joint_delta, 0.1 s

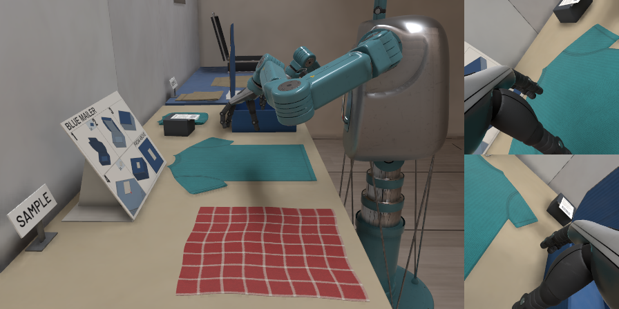R joints 41 35 -41 136 26 -104 52, 430 -154 140, 0 0 -100, 100 10 0, 94, tips 15 -6 124, 21 101 126, 4 104 125. L joints 68 50 -66 126 42 -84 63, 477 176 149, 0 0 -100, -99 12 0, 95, tips 15 8 124, 21 -100 126, 4 -104 125. Torso joints 295. Base. Camera 103 1397 503, 30 -89 -34, -95 -31 -2

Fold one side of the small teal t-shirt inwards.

R518430435498457468509494t500504500i500496500m500497500 L486562513471543596400493t500495501i500503500m500504500
